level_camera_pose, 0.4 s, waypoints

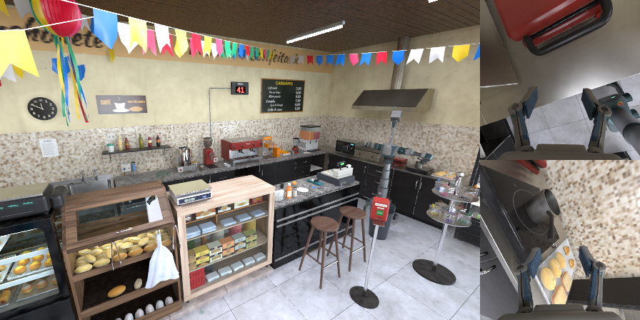R 3148 1065 3725, 67 29 68, 47 -88 -10, 67. L 2904 1117 4325, 31 93 22, 11 19 -98, 77. Base. Camera 1295, 0 27 96, 100 0 0
R999766999567529568547412490067 L999779999531593522511519402077 B500500500

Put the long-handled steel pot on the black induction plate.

done
